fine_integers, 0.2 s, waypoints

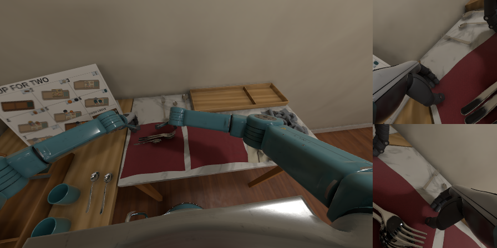R 551 -1 856, 5 0 -100, 100 0 5, 27, tips 15 26 125, 21 68 126, 4 68 125. L 554 216 856, 5 0 -100, -100 0 -5, 27, tips 15 -26 124, 21 -68 125, 4 -68 125. Base. Camera 126 -10 1402, 61 -8 -79, -13 -99 0
55064,-116,85630,21941,21989,587,2665,1511,2608,12462,2109,6794,12553,437,6751,12511,55395,21553,85591,-21997,21943,-510,2693,1531,-2586,12438,2142,-6793,12546,392,-6765,12528,0,0,0

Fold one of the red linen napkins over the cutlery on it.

54973,-105,85430,21912,21954,628,1429,1611,3608,12162,2109,5995,12353,437,6351,12411,55393,21561,85393,-21987,21942,-522,1297,1631,-3786,12138,2042,-5993,12346,392,-6365,12428,-16,9,0
